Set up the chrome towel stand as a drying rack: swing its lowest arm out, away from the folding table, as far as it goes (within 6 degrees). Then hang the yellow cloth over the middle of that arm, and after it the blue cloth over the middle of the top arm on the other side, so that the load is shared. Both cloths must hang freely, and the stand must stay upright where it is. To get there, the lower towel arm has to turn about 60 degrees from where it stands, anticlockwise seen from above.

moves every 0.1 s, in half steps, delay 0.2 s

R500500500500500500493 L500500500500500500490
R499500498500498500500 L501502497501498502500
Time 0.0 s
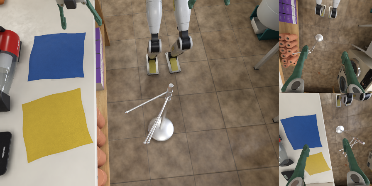C566 R441661398500600500600500509124e408571463 L563652410500600500600500509124e633570432

R498498497497494499487 L499506491503496505482e509504499
R499498494496486500500 L497514483506492510500e517508497
R498498489494478499494 L497520476510486513490e528514492
R498496485493472500500 L497526469513482518500e535530481
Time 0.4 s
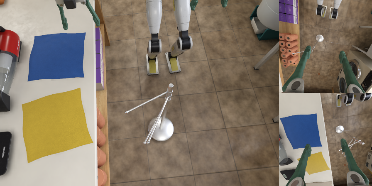C566 R441661397500600498599500514111e408571464 L563654408496600502599504512105e635571432

R495496484491468501493 L496530463515480521489e545548470
R497496483488466500500 L497534460518478522500e545558466
R497494483488464500493 L494532459518476522489
R494494483489464502500 L491530463520476521500
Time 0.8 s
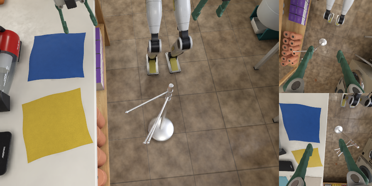C566 R440660393502600492593501537098e406572466 L562660401481597513595515528086e643580426

R494496483489464502493 L491530463520476521490
R494496483488464503500 L493532462521476520500
R496494482489466505493 L491530463521476520490
R497494483489466505500 L490530464520476518500
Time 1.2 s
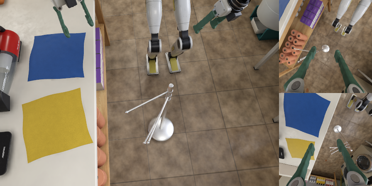C566 R439659390504599484578507562085e403574469 L561667392463590523585523548069e651594420

R495494484487466506493 L492530465522478517490
R495496484487466506500 L491528466524478516500
R494496483488466507494 L488528465524476516491
R494496483488466507500 L488528465523476514500
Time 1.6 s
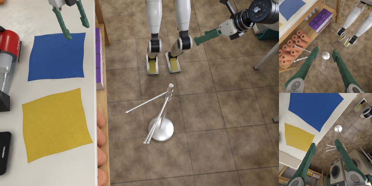C566 R438658386505597476559516579072e401576471 L559674384447580530572523566052e654608415

R497494483488466507493 L492528467524478513491
R497494483488466507500 L489526467527478514500
R494496483487466510493 L487526468527478514491
R494496483486466511500 L487528468526478512500
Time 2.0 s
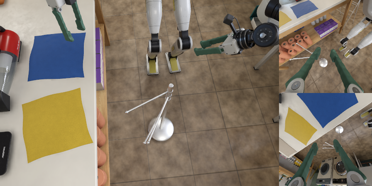C566 R437657382507595469535526590059e399578473 L556680377434567534557515581035e655621412

R497494483487468510493 L487528468526478512500
R495494484487468510500 L487526471528478511500
R495494484486468511500 L488526470528478511500
R495496484486468511500 L487526468528478511500
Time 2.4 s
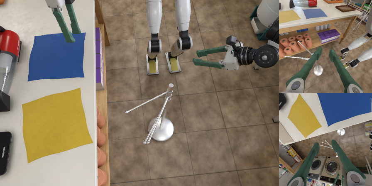C566 R436656378509592462509537592046e397580475 L554686370423553535542501591027e654634410

R495496484487468513500 L486526469528478511500
R494494483486468516500 L487526471530480510500
R496494482486468516500 L487526471530480510500
R496494482485470514500 L484524470529480508500
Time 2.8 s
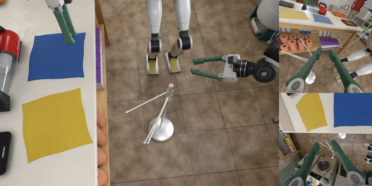C566 R435654375510589455482546587046e395583477 L551691363414539532527482595027e651646409

R495494484485470514500 L485526472529480508500
R495494484486470516500 L485524472531480509500
R497494483487470517500 L487526471531480509500
R496494482485470518500 L487526471530482507500
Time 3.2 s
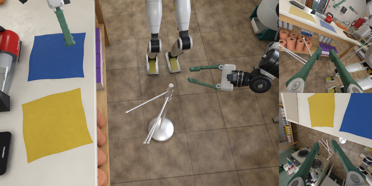C566 R434653371512584448457552574046e392586478 L548697356407526526515462591027e646656409

R494496483484470517500 L485526472530482507500
R493496485484472517500 L482524471531482509500
R495494484485472518500 L483524473531482509500
R496494482485472521500 L483524473530482507500
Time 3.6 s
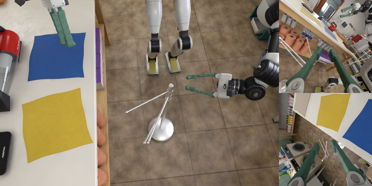C566 R432652367514579441432551553046e390590480 L544703349402513517506439579027e640665409

R496494482485474521500 L485526472530482507500
R495494484484474519500 L483526473532482506500e465534508
R495494484484474519500 L483526473532482506500e465530508
R495494484485474521500 L481526472533482508500
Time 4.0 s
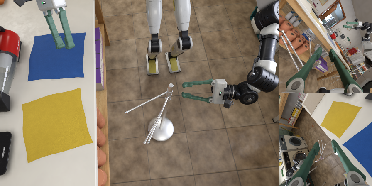C566 R432651363515575435418545534046e388593481 L541708344400505508501424565027e633673410

R494494483485474521500 L482526474533484508500
R496494482483474522500 L483526473530484507500
R495496484484476524500 L481524472530482507500
R495494484484476524500 L482526474532482506500
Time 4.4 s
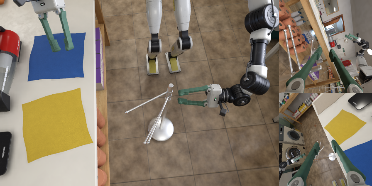C566 R430650359516569430406533511046e386597482 L537714338400499496499410544027e625678412

R495494484484476524500 L482526474534484505500
R497494483484478524500 L482526474533484508500
R494494483484478524500 L480526475533484508500e463508504
R495494484484480524500 L483526475529484506500e464504503
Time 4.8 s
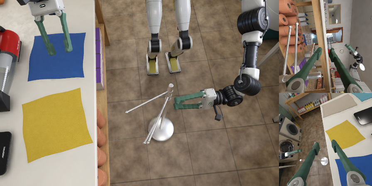C566 R429648356517564425402515490046e385600482 L533719333402496483501402520027e619682413

R496496486486482520500 L485522479526486505500e477508505
R499496491489486516500 L488518484521490504500e491512508
R499498494492492510500 L491510489513494502500e499512506
R498498497496496505500 L496504493506496501500e500508504
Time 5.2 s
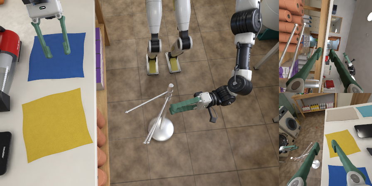C566 R429647353518558421403498476046e383604482 L529724328404496473504400500027e613684414

R499498498 L500504496503498501500e501504502
hold
hold
R500500500
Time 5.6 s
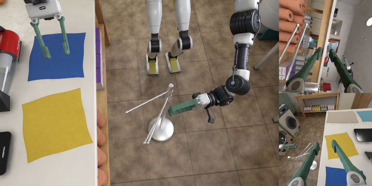C566 R428647352519557420403496474046e383604483 L529725327404497471504400497027e613684415

R500504500 L500504500e508512505
R500514500e502510499 L498514501e522534510
R502526499e501522497 L500528500e529554513
R499538498e500536496 L502538499e530562510
R499548498e498546497 L500548500e521562508
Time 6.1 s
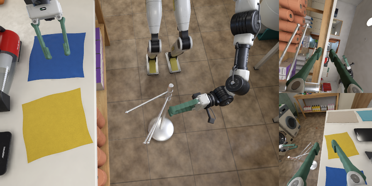C566 R429649352519557420403496474046e383607482 L529727327404497471504400497027e617691416

R499554498500500500500e497552495 L500556500e513556502
R500550500e497548495 L500550500e513554502
R500542500e501542497 L499542498e515554502
R500540500e501538497 L502540499e518556503
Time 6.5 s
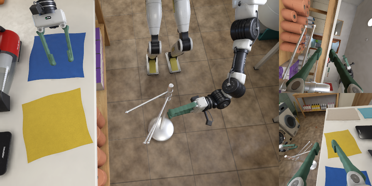C566 R428660352519558420403496474046e382618482 L529738328404497471504400497027e621704417

R502542499e501540497 L502542499e518556503
R500540500e502538499 L500538500e517556501
R500538500e502538499 L500538500e517556501
R500540500e502538499 L500540500e517556501
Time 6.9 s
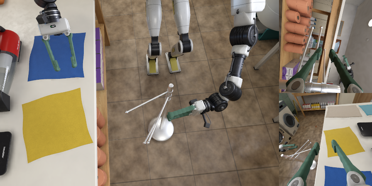C566 R429670352519558420403496474046e382627482 L529747327404497471504400497027e624716418

R500540500e502538499 L500540500e516556499
R500540500e503538501 L500542500e516556499
R500540500e504536500 L500538500e519556500
R500538500e506536501 L500538500e516556499
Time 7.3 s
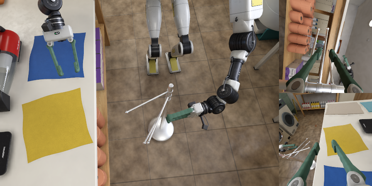C566 R429678352518557420403496474046e383635482 L529756327404497471504400497027e628728418

R500536500e504536502 L502536499e518556498
R498536501e505536504 L500536500e521556499
R499528503e508534505 L500528500e522554498
R501518502e508524505 L500516500e519544500
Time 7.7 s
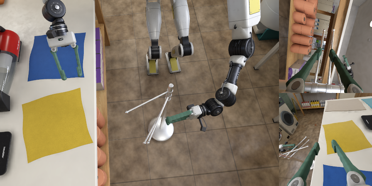C566 R428687352518558420403496474046e384643483 L529765327404497471504400497027e632740417

R501506502 L502504499e512520500
hold
hold
R500502500
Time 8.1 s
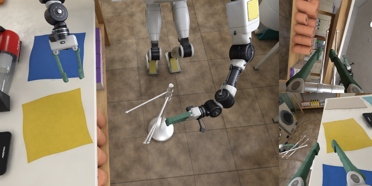C566 R429690352518557420403495474046e385646484 L529767327404496471504400497027e635746417

hold
L498502501
L491500501
L483500499
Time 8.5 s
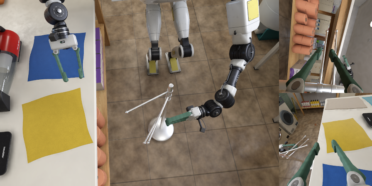C566 R429690352519557420403496474046e385646484 L529767327404497471504400497027e635746417

L468502494
R500502500 L455502492
L450502491
L449502489
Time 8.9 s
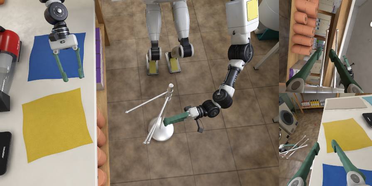C566 R429690352518557420403496474046e385646484 L524768326404496471505400497027e629745415

L449502489
L453500489
L458498488
L459500487
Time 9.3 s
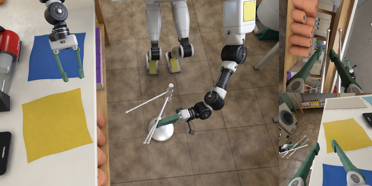C566 R429690352518558420403496474046e385646484 L512768324404496472505400497027e618741412

L461498486
L465500489
L474500492
L483500496
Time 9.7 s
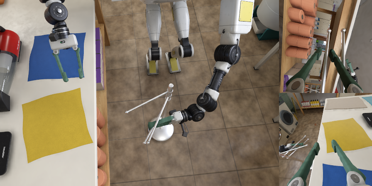C566 R428690352518558420403496474046e385646484 L504767321404496472505400497027e607736409

L492500495
hold
L500502500
L500500500500500500472
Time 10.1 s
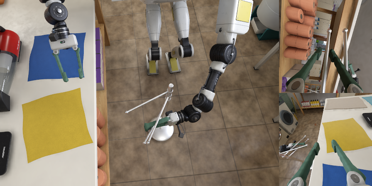C566 R429690352518557420403496474046e385646484 L500767320404496471505400497027e603734408

L500500500
hold
hold
hold
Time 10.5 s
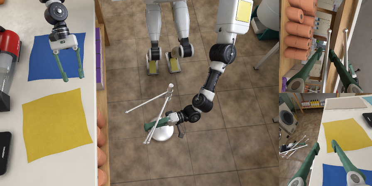C566 R429690352519557420403496474046e385646484 L500767320404496471504400497011e603734408

hold
hold
L504502500500498500500
L508502498500496500500
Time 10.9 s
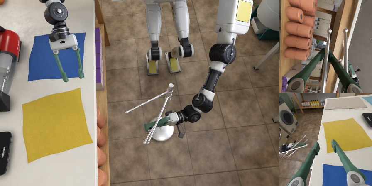C566 R429690352519557420403496474046e385646484 L500767320404496471504400497000e603734408

L516502495500494500500
L522500494500490500500
L531502490500484500500
L538502486500480500500
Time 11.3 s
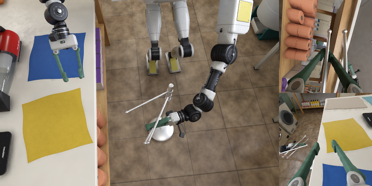C566 R428690352519557420403496474046e385646484 L503767319405497468504400498000e609738410

L542502484500476500500
L545502482498474501500
L548502482499472503500
L549502484501470502500
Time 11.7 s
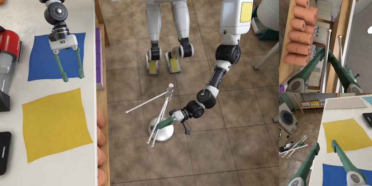C566 R429690352519557420403496474046e385646484 L511767316412497453504400498000e618749418

L547504485500470500500
L548504487498470501500
L548502490501470502500
L548502494501470502500
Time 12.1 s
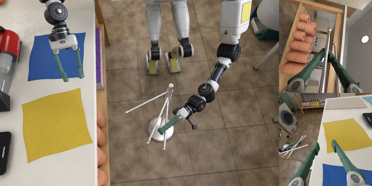C566 R429690352519557420403496474046e385646484 L522767313424497435504400500000e622758428

L549502496498468501500
L548504498498468501500
L548504501500470500500
L549504503500470500500
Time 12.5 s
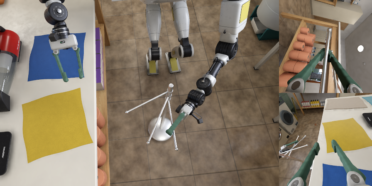C566 R429690352519557420403496474046e385646484 L532767312441496420505400501000e622765438

L546502507501470502500
L543502509501472502500
L535502507498476501500
L529502506498480501500
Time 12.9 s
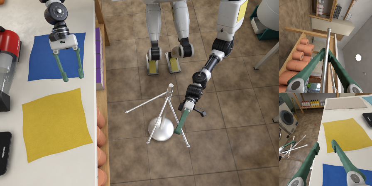C566 R429690352519557420403496474046e385646484 L543767313460497409505400501000e619770447

L520504506500486500500
L512504504500492500500
L506502501500496500500
hold
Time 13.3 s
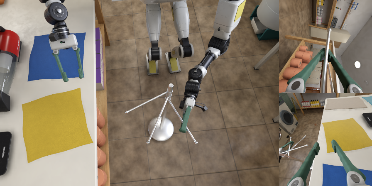C566 R429690352519557420403496474046e385646484 L549767315471497404504400502000e616771451

hold
L499502498500500500536
hold
hold
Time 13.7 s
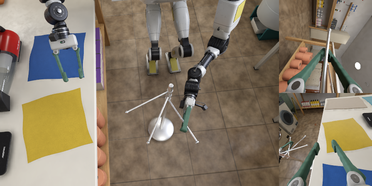C566 R429690352519557420403496474046e385646484 L549767315472497404504400502000e615771451

L498500501
hold
hold
hold
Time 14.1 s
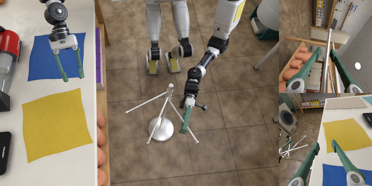C566 R429690352519557420403496474046e385646484 L549768315472497404504400502036e615771451

L502500508
L505500520
L512500539
L517500555
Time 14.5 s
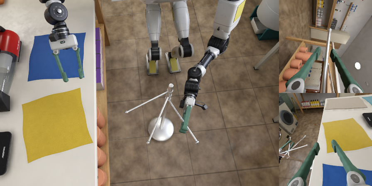C566 R429690352519557420403496474046e385646484 L550768317472497404504400502036e616772453

L525500564
L538500566498500501515
L556502564
L570500560500500500537
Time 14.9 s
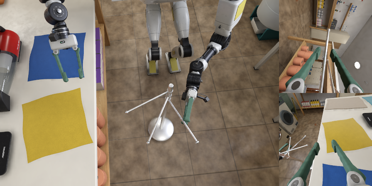C566 R428690352519557420403496474046e385646484 L556768330472497404504400502036e624776465

L580500554
L587500550498500501539
L589500546
L590500543498500501532
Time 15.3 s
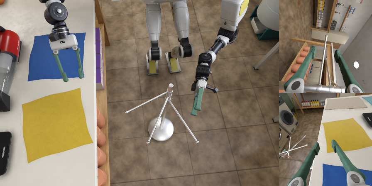C566 R429690352519557420403496474046e385646484 L573768343472497404504400502083e641776478

L590500543
L591500545500500500522
L589500542
L580500538
